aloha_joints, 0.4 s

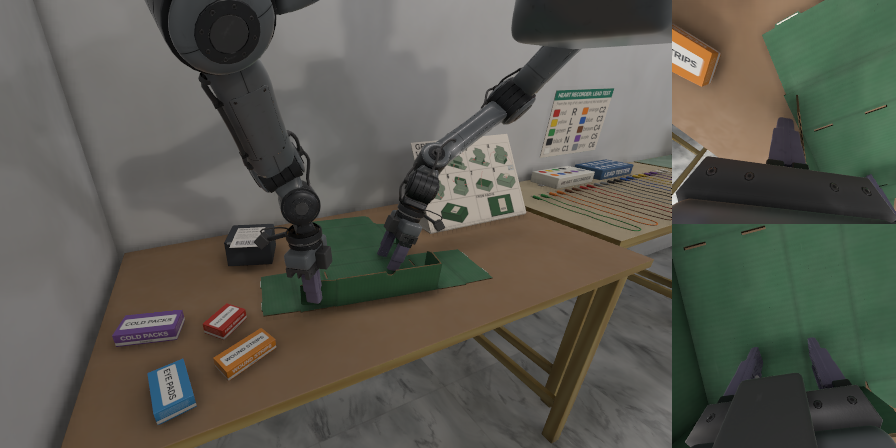R joints 40 11 -100 78 -29 -37 66, 321 91 19, 16 33 -93, 90 -43 0, 66. L joints 39 64 -91 98 -45 -21 -35, 280 360 49, -6 -7 -100, 52 -85 3, 0. Torso joints 618. Base. Camera -184 661 461, 72 -56 -41, -62 -78 -1
[0.687, 1.120, -1.589, 1.716, -0.792, -0.360, -0.612, 0.00, 0.700, 0.189, -1.739, 1.358, -0.512, -0.646, 1.146, 0.70, 0.618, 0.000, 0.000, 0.000]

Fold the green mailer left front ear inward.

[0.773, 0.999, -1.630, 1.687, -0.865, -0.425, -0.947, 0.01, 0.692, 0.186, -1.748, 1.337, -0.509, -0.638, 1.140, 0.70, 0.618, 0.000, 0.000, 0.000]
